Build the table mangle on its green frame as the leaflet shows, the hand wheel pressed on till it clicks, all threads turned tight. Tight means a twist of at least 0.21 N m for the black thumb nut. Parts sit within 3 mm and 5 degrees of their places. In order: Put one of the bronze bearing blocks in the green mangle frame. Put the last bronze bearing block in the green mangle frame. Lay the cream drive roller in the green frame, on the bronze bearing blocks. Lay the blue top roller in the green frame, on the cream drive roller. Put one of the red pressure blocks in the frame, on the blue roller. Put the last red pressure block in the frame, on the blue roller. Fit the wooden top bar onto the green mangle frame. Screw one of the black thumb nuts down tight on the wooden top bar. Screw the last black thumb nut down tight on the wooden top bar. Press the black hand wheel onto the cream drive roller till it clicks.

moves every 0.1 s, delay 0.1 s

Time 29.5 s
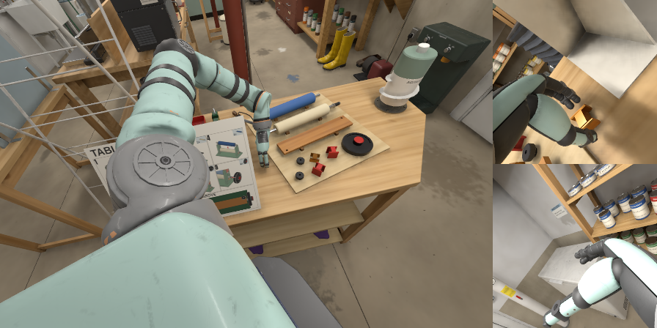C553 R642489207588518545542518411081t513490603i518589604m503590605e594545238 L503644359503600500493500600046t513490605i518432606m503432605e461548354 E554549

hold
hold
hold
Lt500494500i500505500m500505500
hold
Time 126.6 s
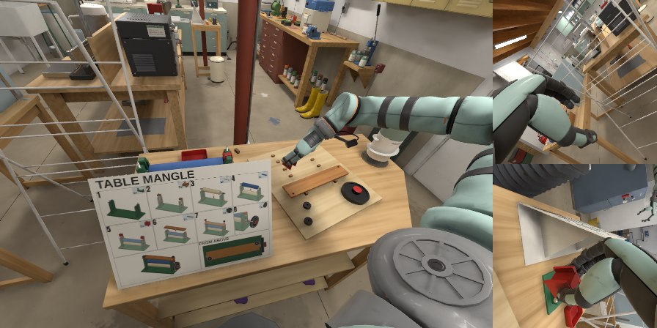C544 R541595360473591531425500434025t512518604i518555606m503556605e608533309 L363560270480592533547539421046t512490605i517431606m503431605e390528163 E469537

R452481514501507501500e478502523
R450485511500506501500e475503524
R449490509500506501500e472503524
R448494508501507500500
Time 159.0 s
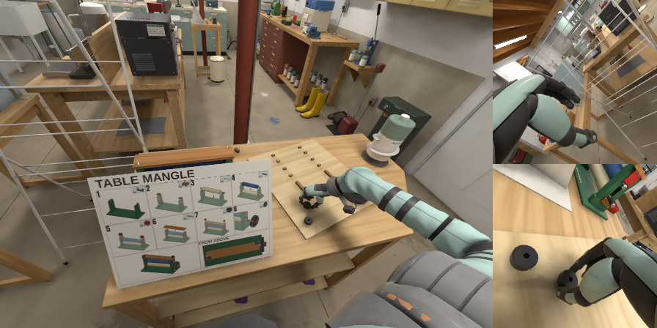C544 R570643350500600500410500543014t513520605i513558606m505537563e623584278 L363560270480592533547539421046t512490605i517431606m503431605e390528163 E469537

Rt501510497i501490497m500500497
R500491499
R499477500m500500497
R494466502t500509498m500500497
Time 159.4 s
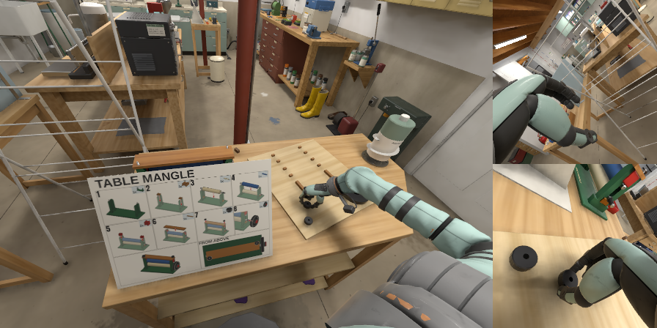C544 R570641350500600500410500543013t513521604i513557605m505537560e624581278 L363560270480592533547539421046t512490605i517431606m503431605e390528163 E469537

R485461505
R475463510m500500497
R465470514
R459474516
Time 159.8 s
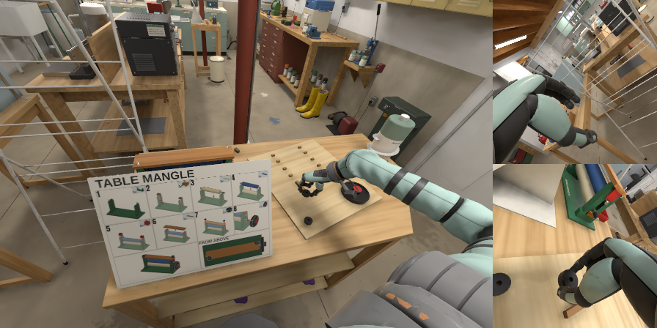C544 R562625354501600500410500543013t513521604i513557605m505537556e623572288 L363560270480592533547539421046t512490605i517431606m503431605e390528163 E469537

R458475517m500500498e482493535
R458475517
R457475517
R457475516m500501498
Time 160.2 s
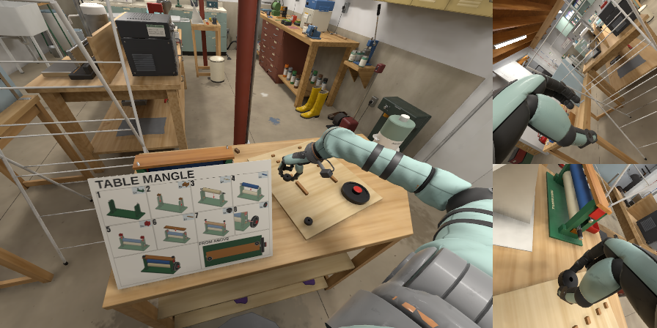C544 R540614362501600500410501543013t513521604i513557605m505537554e614569304 L363560270480592533547539421046t512490605i517431606m503431605e390528163 E469537

R457475516
R457476517
R457476517
R457475517
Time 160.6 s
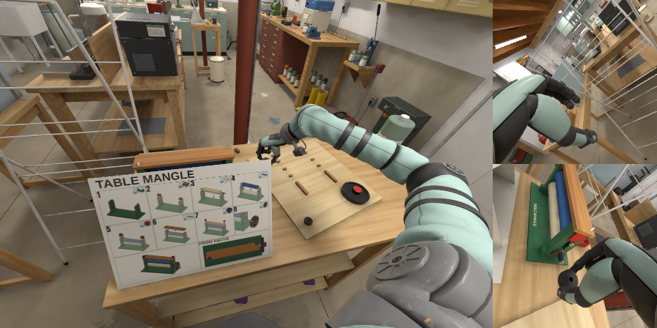C544 R524605369501600500410501543013t513521604i513557605m505538553e600569318 L363560270480592533547539421046t512490605i517431606m503431605e391528163 E469537

R457475517
R458476516
R458476516
R465485513
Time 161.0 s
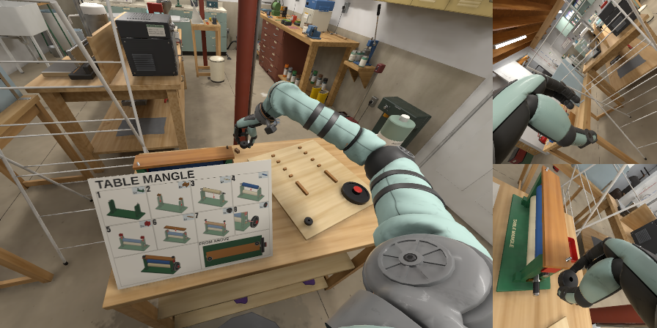C544 R502594378501600499410501543013t513521604i513557605m505538552e581568329 L363560269480592533547539421046t512490605i517431606m503431605e391528162 E469537

R476501509
R487508504
R496505501
hold
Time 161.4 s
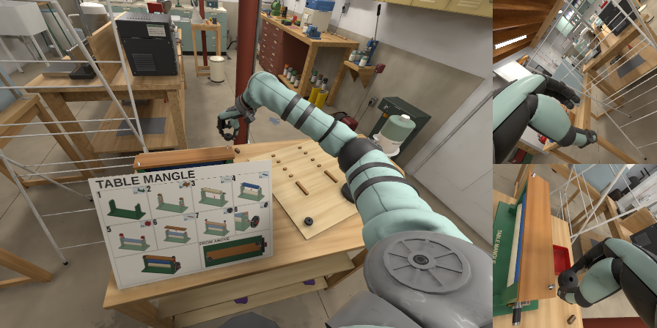C544 R495595381501600500410501543013t513521604i513557605m505538552e574569331 L363560269480592533547539421046t512490605i517431606m503431605e391528162 E469537

hold
hold
hold
R501505500499500501500
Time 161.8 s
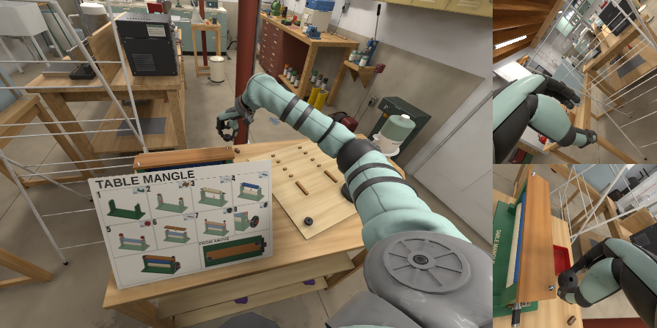C544 R495596381500600500410500543013t513521604i513557605m505538552e574570331 L363560269480592533547539421046t512490605i517431606m503431605e391528162 E469537

R501511499
R501511499499500501500
R501508499
R501505499
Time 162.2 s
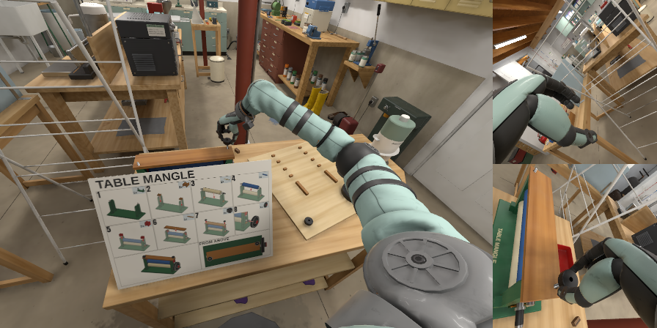C544 R495600381499600498410500543013t513521604i513557605m505538552e574572330 L363560269480592533547539421046t512490605i517431606m503431605e391528162 E469537

R501504499
R501503499
R501503499
hold
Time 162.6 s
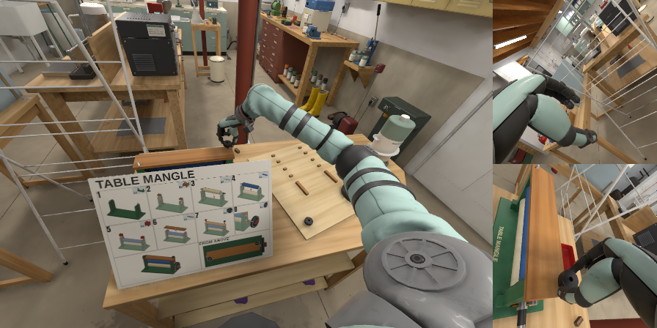C544 R495603381499600498410500543013t512522604i513557605m505538552e575573330 L363560269480592533547539421046t512490605i517431606m503431605e391528162 E469537

R501500500500501500500
R501498499500509500500
R501498499500519500500e502502499
R501499499500530500500
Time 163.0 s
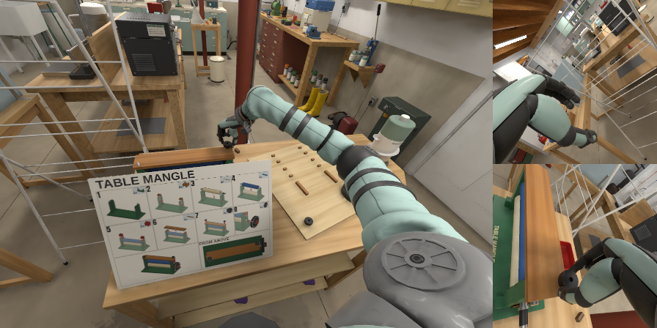C544 R495603381499600498421500561013t512522604i513557605m505538552e575574330 L363560269480592533547539421046t512490605i517431606m503431605e391528162 E469537

R501499499500537499500
R501498499500540499500
R500498499500539500500
R500498499500532500500
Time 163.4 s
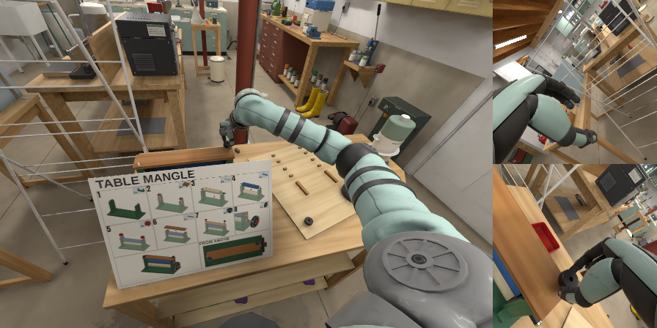C544 R495603381499600499461501592013t512522604i513557605m505538552e573572331 L363560269480592533547539421046t512490605i517431606m503431605e391528162 E469537

R501498499500524500500
R501498499500514500500
hold
hold
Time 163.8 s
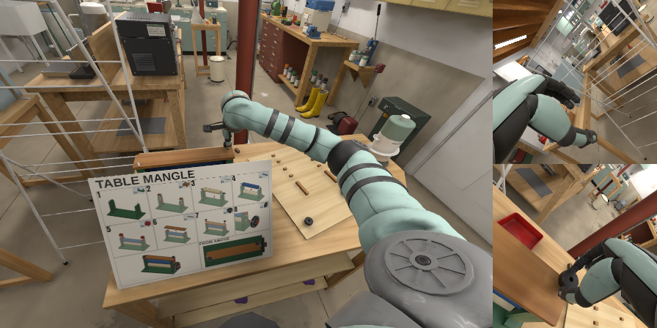C544 R495603381499600499483501599013t512522604i513557605m505538552e569571332 L363560269480592533547539421046t512490605i517431606m503431605e391528162 E469537

hold
hold
R496498495501499500500t501504499i500495499
R494498491501497499500t500501500i500500501
R501498491500496500500t500499500i501500500
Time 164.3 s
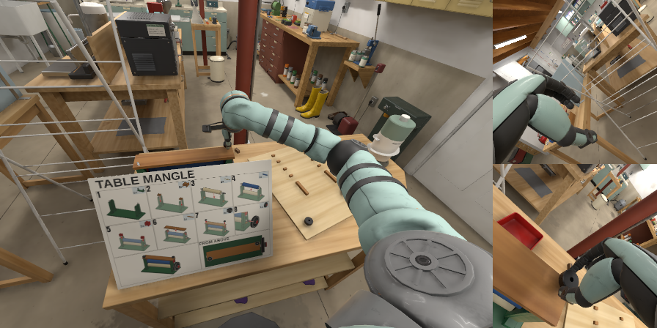C544 R494603380499600500482500598012t512523603i512559605m505538552e568571332 L363560269480592533547539421046t512490605i517431606m503431605e391528162 E469537

R511498492500496500500i501498499
R519499494500497500500
R521500496500497500500i500491499
R513499506500496500500i500487499
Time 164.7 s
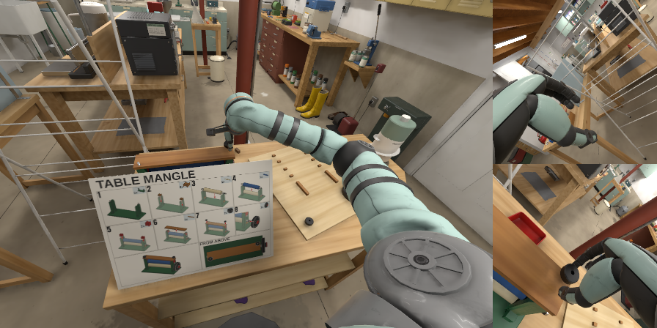C544 R500603378500600500477500597018t512522604i513566606m505538552e576571330 L363560269480592533547539421046t512490605i517431606m503431605e392528162 E469537

R503498517500496500500i500487498
R494499517499497500500t500499500i500495499m500499502
R488500510500497500500t501499500i500501500m500500505
R486499502500496500500t501498501i500504501m500500505
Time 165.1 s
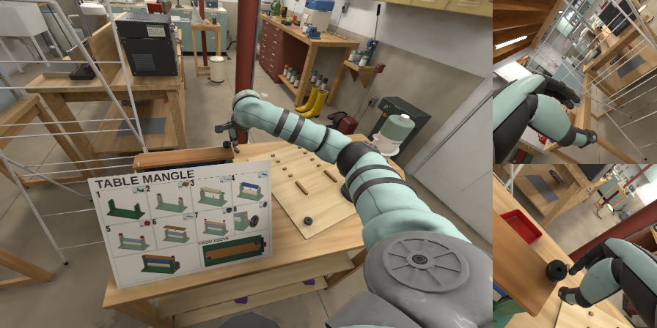C544 R498603384500600500471500596013t511520604i513555604m505537554e572571331 L363560270480592533547539421046t512490605i517431606m503431605e391528162 E469537

R486498495500496500500m500500504
R482498495501497501500t506502501m500501503
R480499496501497501500t509505500m500500502
R488499489500497500500t510510500m500500502
